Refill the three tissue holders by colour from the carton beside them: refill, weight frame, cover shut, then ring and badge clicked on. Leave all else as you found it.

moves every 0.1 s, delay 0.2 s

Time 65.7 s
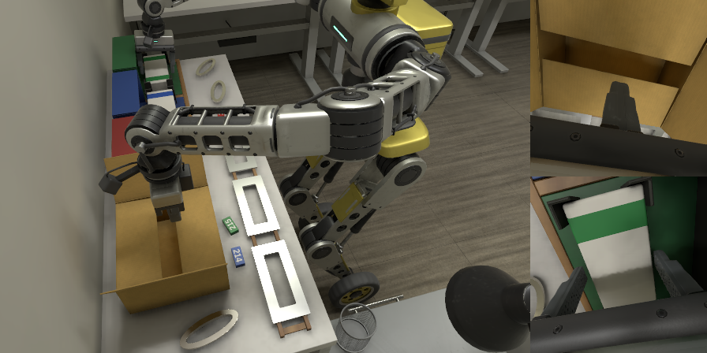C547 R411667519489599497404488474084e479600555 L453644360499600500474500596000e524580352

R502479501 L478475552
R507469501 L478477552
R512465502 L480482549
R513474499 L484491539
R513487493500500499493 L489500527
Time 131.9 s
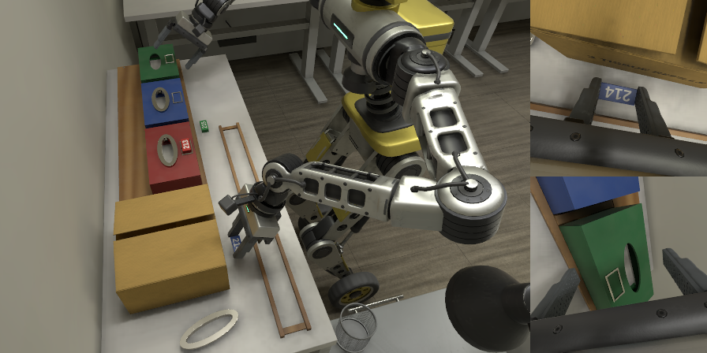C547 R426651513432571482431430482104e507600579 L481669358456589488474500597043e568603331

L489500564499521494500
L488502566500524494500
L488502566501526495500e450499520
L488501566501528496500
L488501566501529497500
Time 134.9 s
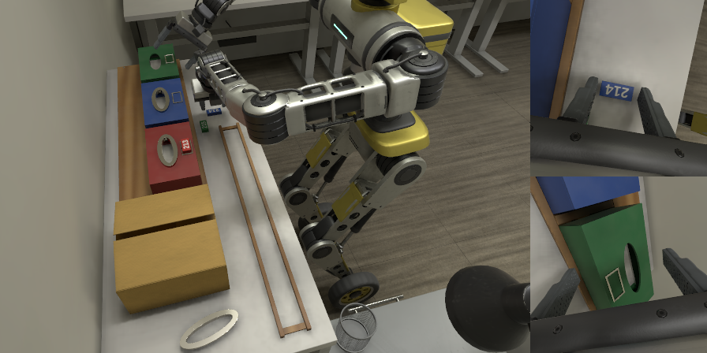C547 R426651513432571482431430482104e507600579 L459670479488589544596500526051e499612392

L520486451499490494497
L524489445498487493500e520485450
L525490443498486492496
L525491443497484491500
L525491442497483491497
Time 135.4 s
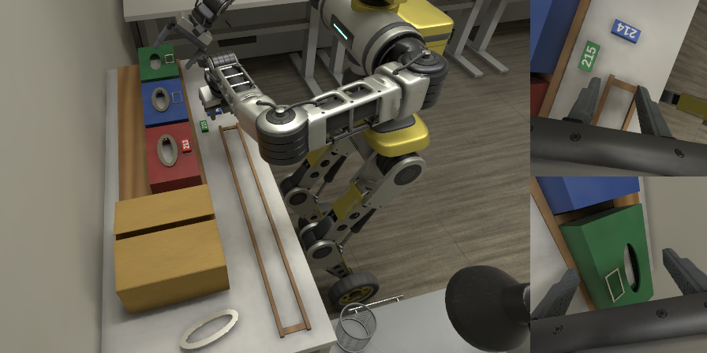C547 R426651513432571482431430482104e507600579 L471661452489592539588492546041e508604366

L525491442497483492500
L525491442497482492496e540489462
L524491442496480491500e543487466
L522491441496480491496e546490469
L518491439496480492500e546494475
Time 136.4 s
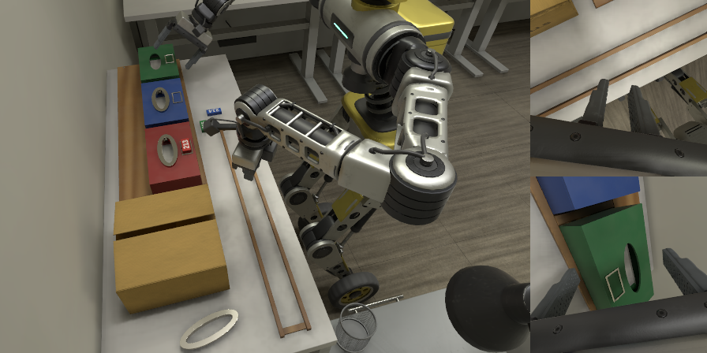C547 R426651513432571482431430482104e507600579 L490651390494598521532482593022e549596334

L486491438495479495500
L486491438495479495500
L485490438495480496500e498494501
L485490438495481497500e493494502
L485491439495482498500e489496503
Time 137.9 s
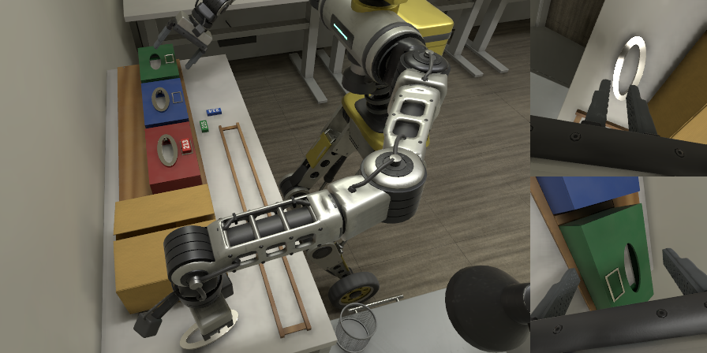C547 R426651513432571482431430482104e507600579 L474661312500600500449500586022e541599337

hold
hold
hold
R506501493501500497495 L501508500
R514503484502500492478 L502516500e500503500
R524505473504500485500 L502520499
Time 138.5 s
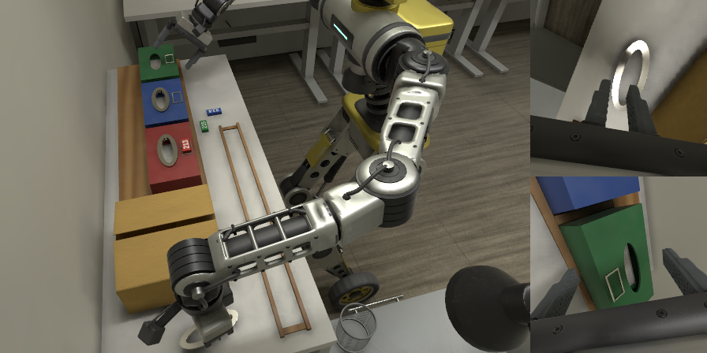C547 R426651513432571482431430482104e507600579 L474666312500600500449500586022e540602337

R532506466505499479478 L501519500
R537507462507499474500 L500517500
R539508461508500471500e457484462 L500512500
R540509461508500471500 L500506500
R538511464507500474500 L500502500500500500478
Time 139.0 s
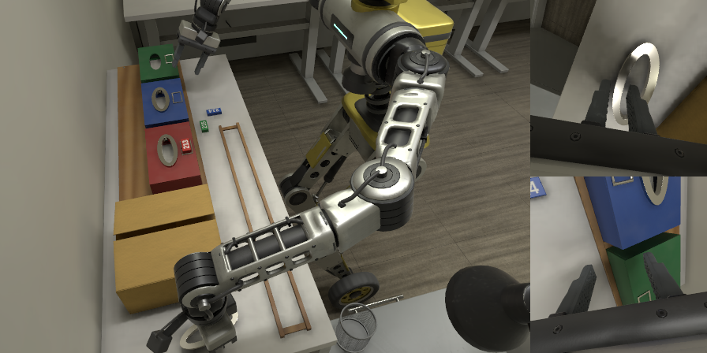C547 R440654498458590489413456476060e493596570 L474676312500600500449500586022e540605338

R531516470505499480500
R522520478503500487497
R512520488501500494500
R504518495
R501511498
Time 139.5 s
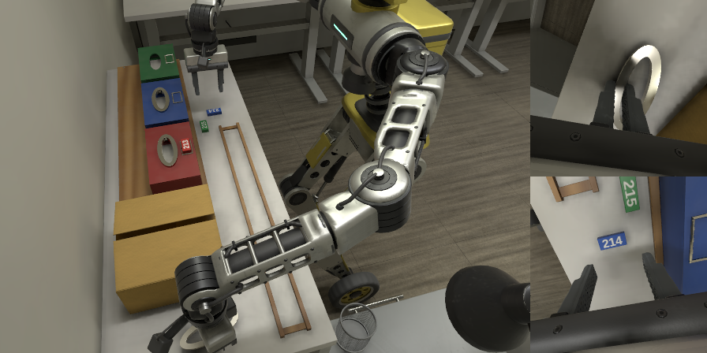C547 R458661480499600500404499473057e476594549 L474677312500600500449500586011e539606338

hold
hold
hold
R499507500
R500515500
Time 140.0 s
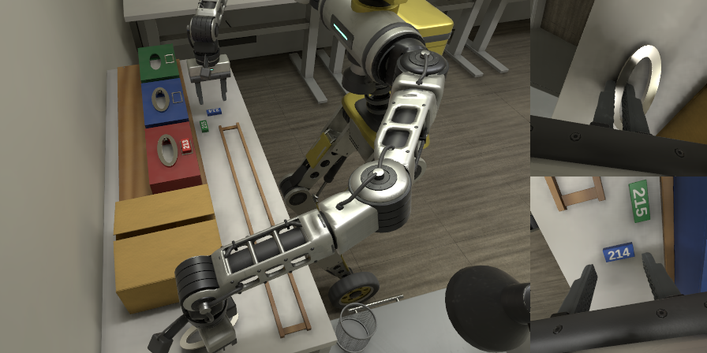C547 R459666479500600500404500473057e475596548 L474677312500600500449500586010e539606338

R500519500
R500518499
R500515499e498504497
R500511500e499501498
R500506500
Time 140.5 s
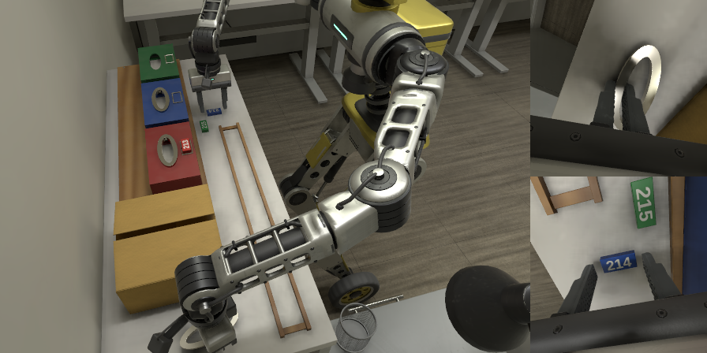C547 R459674479500600500404500473057e474600547 L474677312500600500449500586010e539606338

hold
R500500500
R500500500500500500460
R500500500500501500460
R500500500500501500460
R500500500500500500490
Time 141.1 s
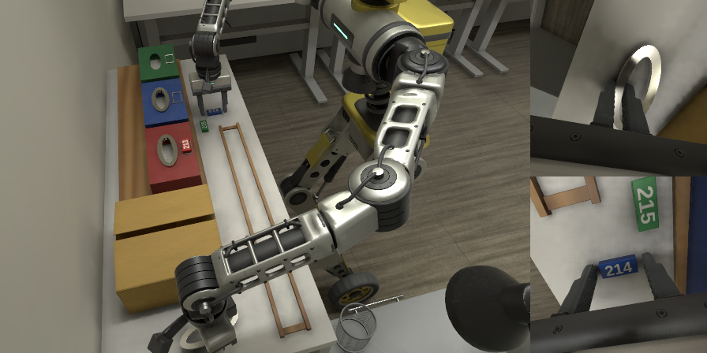C547 R459677479500600500404500473049e474600546 L474677312500600500449500586010e539606338

R500500500500499500490
R500500500500500500490
hold
hold
hold
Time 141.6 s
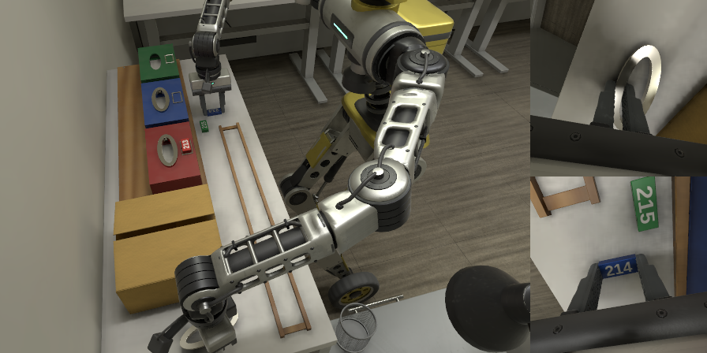C547 R459677479500600500403500474043e474600546 L474677312500600500449500586010e539606338

hold
R500487500 L500487500
R499474500 L500473500
R498469500500502500500 L500456500
R495470499500505500500 L500445500
R493476498500511500500 L500440502500501500500
R492483498500518500500 L501441505500502500500e502475500
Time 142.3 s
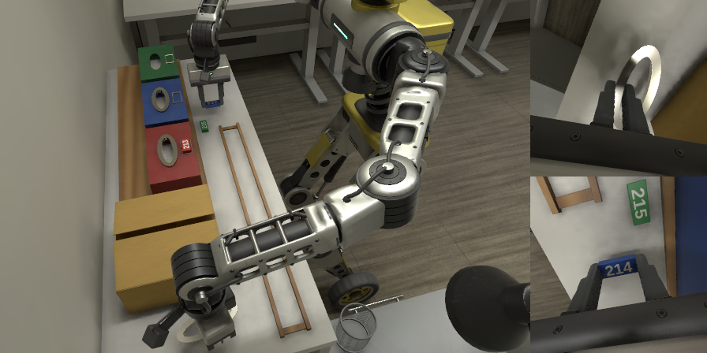C547 R459668479500600500403500475043e475597547 L474666312500600500449500586010e541602337

R490485497500526500500 L501450513500502500500
R488485496500533499500e498490494 L501461524500502499500
R485487496500536500500 L501476535500502499500
R484490496500536500500 L500489545501503500500
R484491495500536500500 L500501554501503500500e506498498
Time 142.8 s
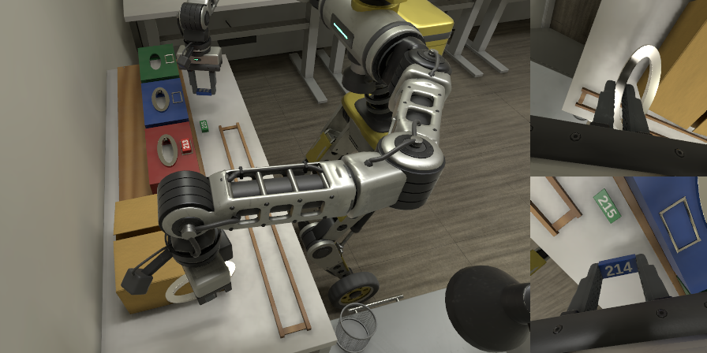C547 R453656477500600500403500523043e474591545 L474635320500600499452501588010e545590336

R483493495500536500500 L501508561501503500500e503499499
R482494495500536500500 L501511564501504500500e497501501
R482494495500535500500 L501512564501504500500e491502503
R482494494500532501500 L501512564501503499500e484502506
R483496495500527501500 L501512564501503500500e481500508
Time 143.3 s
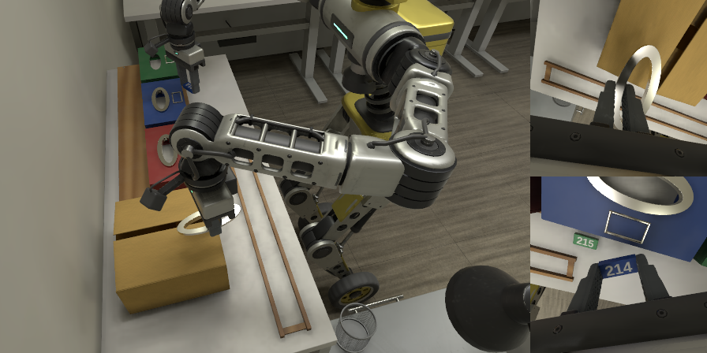C547 R444652475500600500434500575043e472590541 L475637348500600499457501591010e546590336

R485501496500519500500 L501512564501504500500e477499511
R489504497499511500500 L502512564501504500500e472499515
R494503498 L501512563501504500500e469498519
R498501499500501500500 L501511563500504500500
R500500500 L501510563500504500500
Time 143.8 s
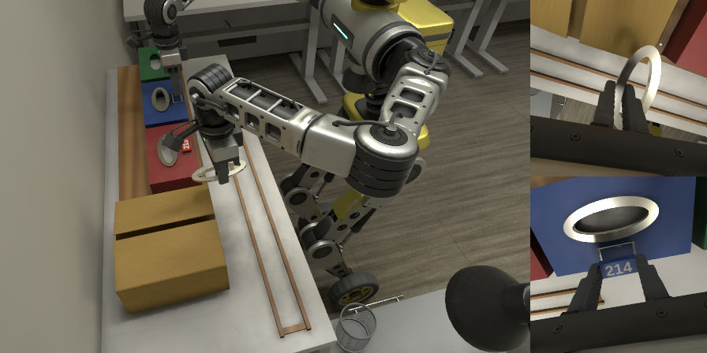C547 R436651472500600499473501596043e470589535 L476643383500600500464500593010e534589341

L501511563501503500500
L501512563501503500500
L501514562501503500500
L501520555501503500500e471506540
L501527546
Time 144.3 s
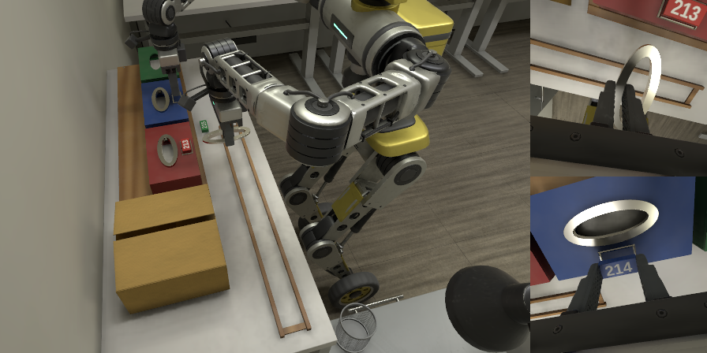C547 R435651472500600500474500597043e470589535 L476650418500600500470501595010e514590358

L501534533500501500500
L500537521500501500500
L500531510
L500523504
L500518501
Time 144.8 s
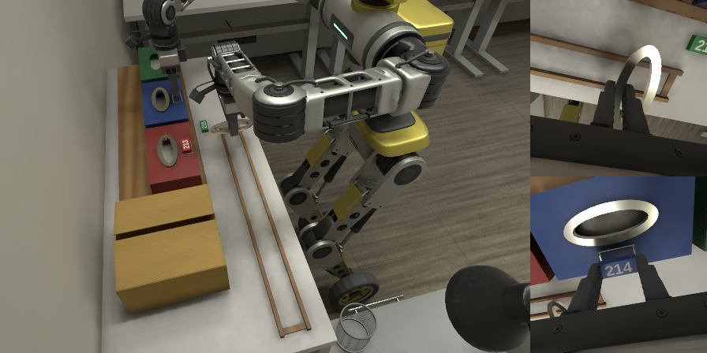C547 R435651472500600500474500597043e470589535 L477666441501600499473501596010e503598376

L500514500
L500508499
hold
hold
L500501500500500500500
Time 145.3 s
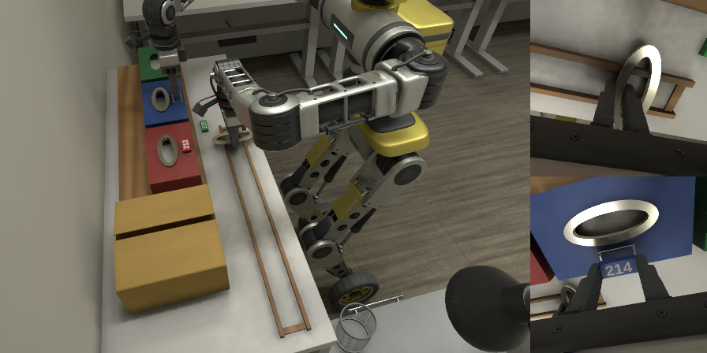C547 R435651472500600499474501597043e470589535 L477675442501600500474500596010e502603377

hold
R500501500 L500501500500500500510
R500507499 L500501500500500500508
R500513499501500500500 L500500500
R500513499
R500510500 L500498500
R500512500 L500489499
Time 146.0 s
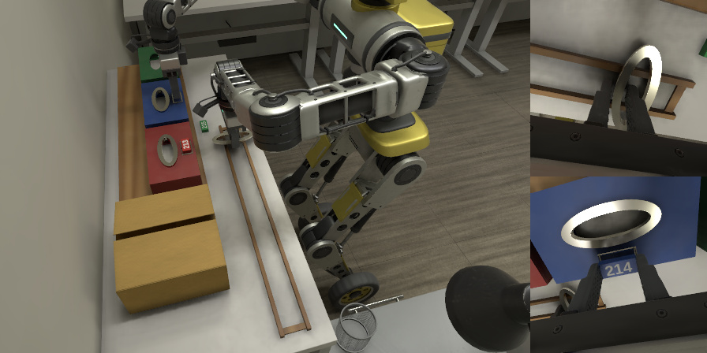C547 R435654472500600500474500597043e470591534 L477675442500600500474500596018e502603377

R500515500 L501480497e501486496
R500521500500500500500 L503475490
R500525500 L505473480
R500526500 L509472466
L512471456
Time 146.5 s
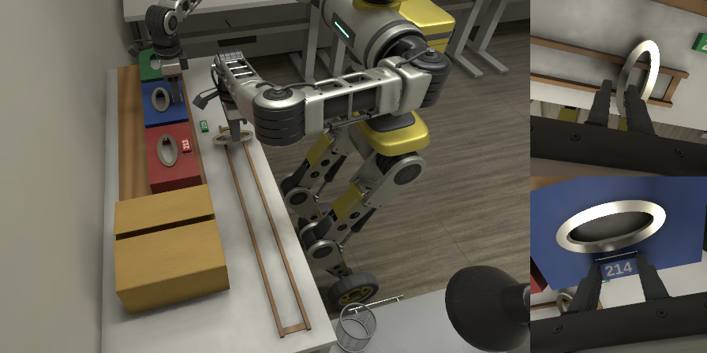C547 R435657472499600500474500597043e469592534 L478667440500600500474500596018e503598374

L514471450
R501524500 L514471449e539484458
R501515500e500503499 L514472449e542485462
R500506500 L514472449e544490466
R501500500 L515472451e544493471
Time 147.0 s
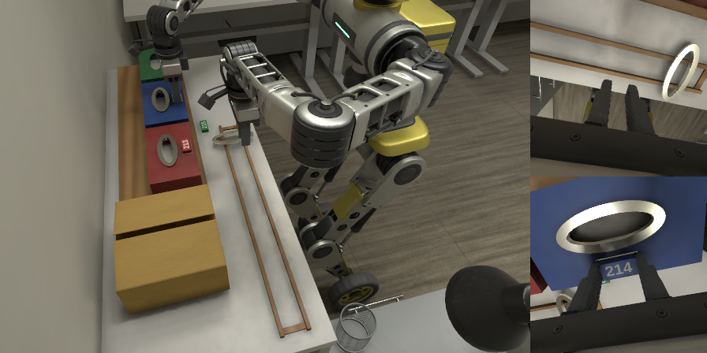C547 R435657472498600500474500597043e469593534 L486651417499600500474499596018e519590353

R501496500 L515474455e541496477
R501495500 L512480465e531498485
L508487477e520497492
L504494489
hold
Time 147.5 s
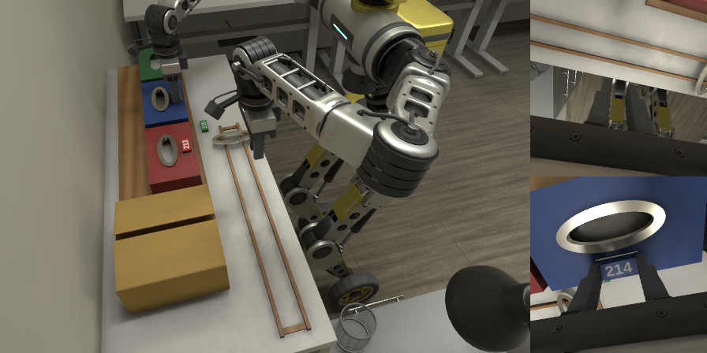C547 R435657472499600500474500597043e470591534 L494637392500600501474499596018e542587338

hold
hold
hold
R501500500
R501502500500500499510
R501502500500500499507
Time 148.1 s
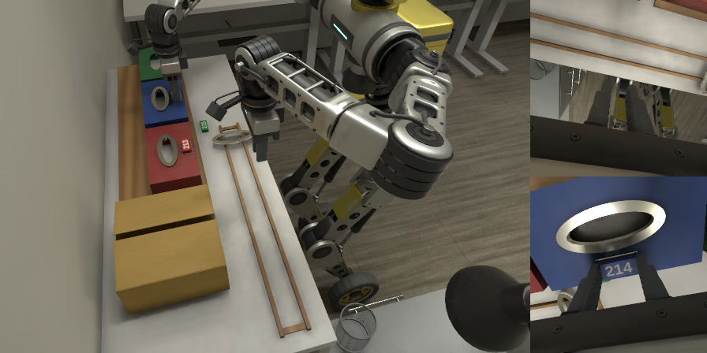C547 R435656472499600500474500597043e470591534 L495635389500600500474500596018e544586337

R500500500500500500500
R500500500
R500498500
R501490500
R502482499
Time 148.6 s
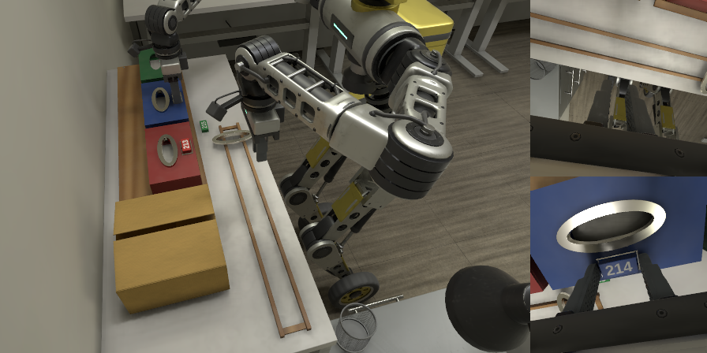C547 R435657472500600500474500597050e470591534 L495635389500600500474500596018e544586337

R509483494
R519490488500500500506
R532500480
R543508473500500500506e497497488
R549513468e495498480
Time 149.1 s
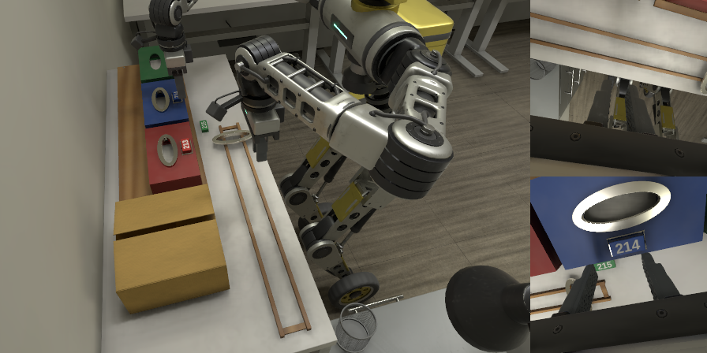C547 R444651466499600500474500597056e470588533 L495635389500600500474500596018e544586337

R551515468e494502475
R549517470e494505474
R543517473e495505473
R531516480e497504477
R519513488
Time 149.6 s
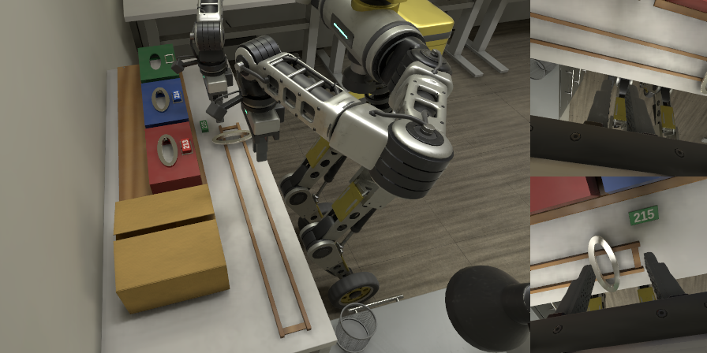C547 R468658451499600500474500597062e467589523 L495635389500600500474500596018e544586337

R508507495
R502502499
hold
hold
R500508500500499499500
R500515501
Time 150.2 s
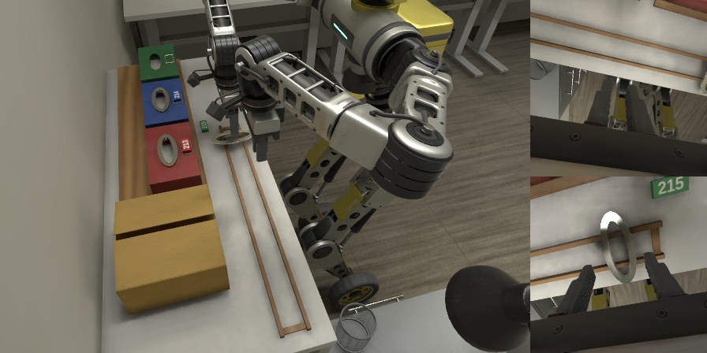C547 R475663447499600500474500597062e467590516 L495635389500600500474500596018e544586337

R500518501
R500519501
R500516500
R500511500
R500506500
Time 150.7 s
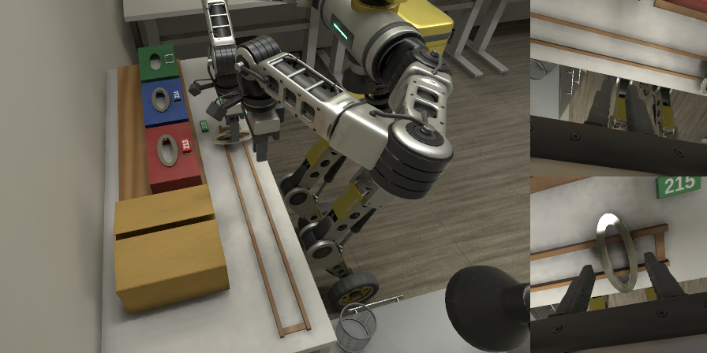C547 R475671447500600500473500596062e466596515 L495635389500600500474500596018e544586337

hold
hold
R500500500500500500460
R500500500500500500460
R500500500500500500460
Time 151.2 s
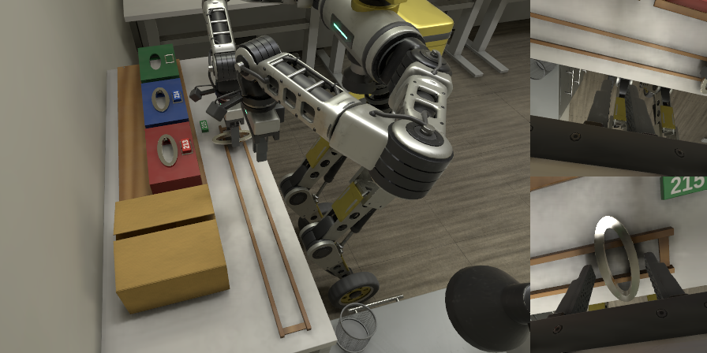C547 R475673447500600500473500596062e466597515 L495635389500600500474500596018e544586337

R500500500500500500490
R500500500500500500490
R500500500500500500490
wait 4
R500487500
R499474502
R496466508500502500500
R492464516500505500500e504480522
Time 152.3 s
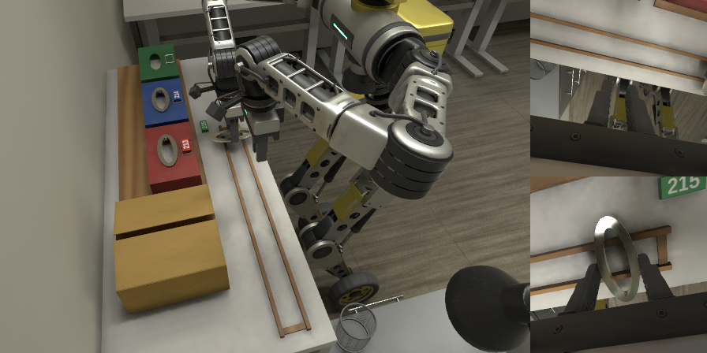C547 R475669447500600500473500596047e466596515 L495635389500600500474500596018e544586337

R486469528500511500500e507481532
R479478540500518500500e510489541
R474487549500523499500e514497549
R471493554500527499500e518500550
R468497554501530500500e520502546
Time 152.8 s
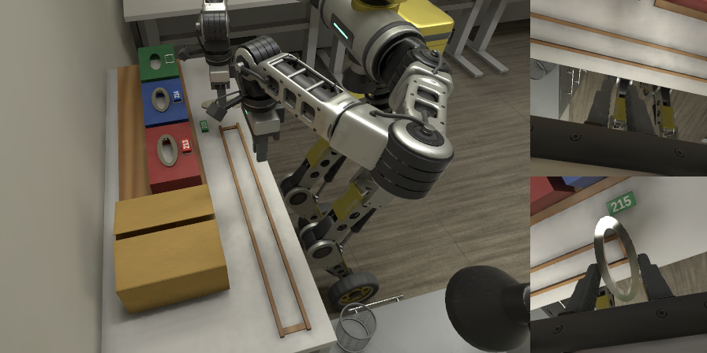C547 R467654462500600499495501600047e469587530 L495635389500600500474500596018e544586337

R465497552501532500500e520503539
R460497549501534500500e517503529
R457498546501534500500
R454498543501533500500
R451498540501532500500
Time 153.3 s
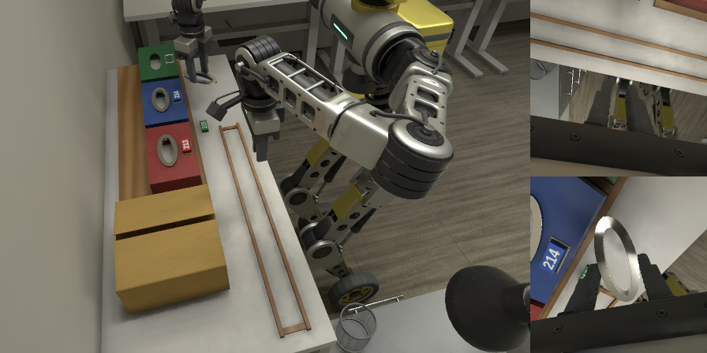C547 R445651493501600499558500581047e481588555 L495635389500600500474500596018e544586337

R449498538500530501500
R449498536500528501500e494498491
R454499533501523501500e490500486
R460501528501518501500e489503484
R471505520501511500500
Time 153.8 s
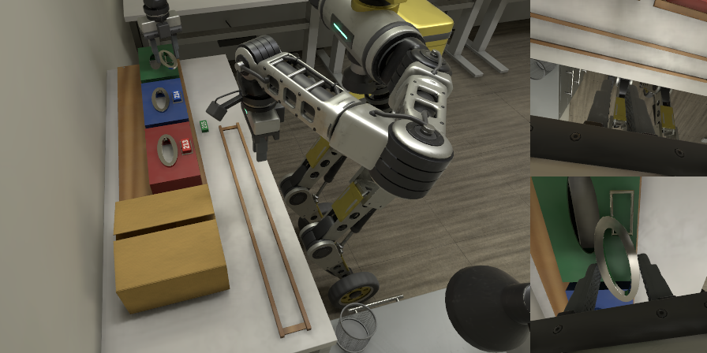C547 R419650514501600499592499538047e479590553 L495635389500600500474500596018e544586337

R481507512500505501500
R491505504500502501500
hold
hold
hold
